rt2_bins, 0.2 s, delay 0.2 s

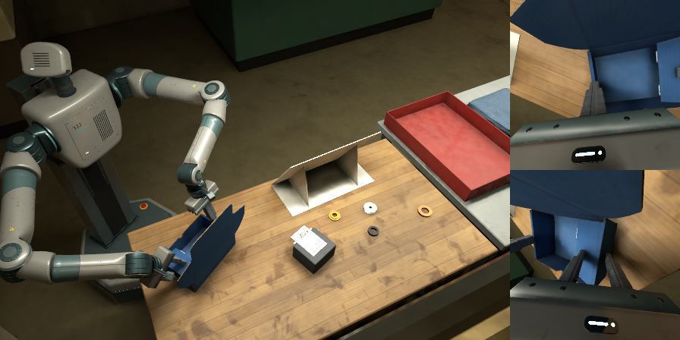R 668 -200 67, 1 49 -87, -2 -87 -49, 52. L 668 25 95, 25 6 -97, -4 -100 -8, 0. Base. Camera 1302 -604 1348, -38 55 -74, 84 55 -3

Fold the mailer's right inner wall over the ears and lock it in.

0 128 127 126 90 128 128 196 128 128 128 128 128 128 255 128 128 128
